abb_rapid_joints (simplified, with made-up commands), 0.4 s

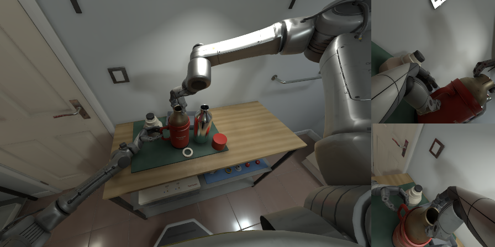R joints 104 57 -98 107 -104 47 -124, 600 -74 1113, 0 0 -100, 91 42 0, 41, tips 14 22 134, 25 79 136, 6 79 135, -11 73 131. L joints 20 39 -45 107 78 -2 54, 601 37 965, 1 -100 0, -100 -1 0, 30, tips 15 -28 134, 25 -73 135, 7 -74 135, -11 -74 131. Torso joints 798. Base. Head -11 46. Camera 135 -15 1498, 68 -14 -72, -19 -98 0
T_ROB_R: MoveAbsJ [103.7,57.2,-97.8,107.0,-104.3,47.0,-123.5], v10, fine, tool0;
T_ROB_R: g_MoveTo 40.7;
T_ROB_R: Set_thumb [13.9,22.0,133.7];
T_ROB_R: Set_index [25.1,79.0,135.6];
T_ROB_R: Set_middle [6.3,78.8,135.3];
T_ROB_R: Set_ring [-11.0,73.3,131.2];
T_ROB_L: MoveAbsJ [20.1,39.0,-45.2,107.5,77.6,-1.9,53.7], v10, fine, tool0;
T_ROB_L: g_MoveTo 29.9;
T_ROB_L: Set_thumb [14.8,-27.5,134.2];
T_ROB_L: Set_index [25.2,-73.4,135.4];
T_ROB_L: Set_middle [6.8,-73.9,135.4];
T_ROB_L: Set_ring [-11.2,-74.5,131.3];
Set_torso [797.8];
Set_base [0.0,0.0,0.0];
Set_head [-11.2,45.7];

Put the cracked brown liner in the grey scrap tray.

T_ROB_R: MoveAbsJ [103.8,57.2,-97.7,106.8,-103.9,47.1,-123.9], v10, fine, tool0;
T_ROB_R: g_MoveTo 26.0;
T_ROB_R: Set_thumb [16.7,52.7,124.9];
T_ROB_R: Set_index [23.3,57.5,130.6];
T_ROB_R: Set_middle [6.3,67.6,132.4];
T_ROB_R: Set_ring [-11.0,71.5,131.2];
T_ROB_L: Set_thumb [14.4,-27.2,134.4];
T_ROB_L: Set_index [25.4,-73.7,135.4];
T_ROB_L: Set_middle [6.8,-73.4,135.4];
T_ROB_L: Set_ring [-11.1,-74.6,131.3];
Set_base [0.0,-0.1,0.0];
Set_head [-11.2,45.6];
